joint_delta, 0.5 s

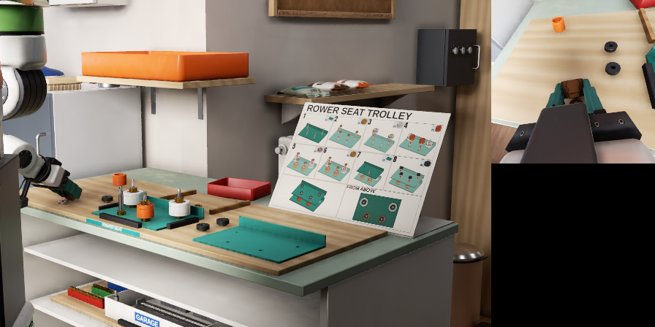R joints -73 67 100 113 -52 -35 -16, 845 -30 41, 69 -45 -56, -55 -84 0, 38. Torso joints 427. Base. Camera -1092 -309 449, 98 -9 -17, -9 -100 0

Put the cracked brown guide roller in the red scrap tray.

R460459520501540580519489 B500500500
